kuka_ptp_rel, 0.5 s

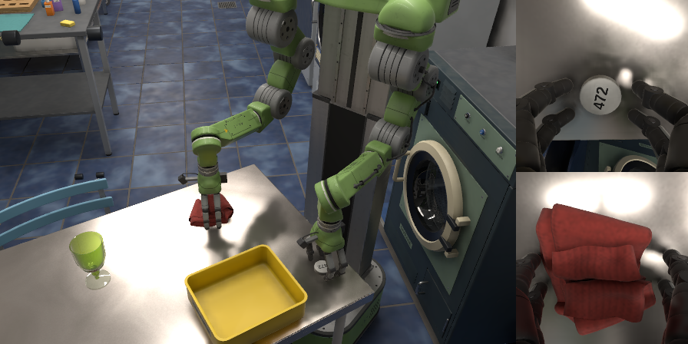R joints -1 -45 71 72 138 121 -87, 376 -190 15, 0 0 -100, -68 -73 0, 126, tips 18 -73 147, 18 73 147, -18 73 147, -18 -73 147. L joints 2 -54 72 78 139 119 -155, 340 205 15, 0 0 -100, -39 -92 0, 62, tips 18 39 147, 18 -39 146, -18 -39 146, -18 39 147. Torso joints 678. Base. Camera 1125 638 1016, -60 -51 -61, -65 76 0

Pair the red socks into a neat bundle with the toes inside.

R: PTP_REL {A1 0.00, A2 -0.04, A3 -0.07, A4 0.05, A5 0.05, A6 -0.08, A7 0.05}
R: GRIP(98.1)
R: SET_thumb({thumb_x 0.0, thumb_y 15.5, thumb_z -0.9})
R: SET_index({index_x 0.0, index_y -17.7, index_z -0.7})
R: SET_middle({middle_x 0.0, middle_y -19.1, middle_z -0.7})
R: SET_ring({ring_x 0.0, ring_y 18.2, ring_z -0.7})
L: GRIP(39.1)
L: SET_thumb({thumb_x 0.0, thumb_y -11.7, thumb_z -0.9})
L: SET_index({index_x 0.0, index_y 12.8, index_z -0.9})
L: SET_middle({middle_x 0.0, middle_y 12.8, middle_z -0.9})
L: SET_ring({ring_x 0.0, ring_y -12.5, ring_z -0.9})
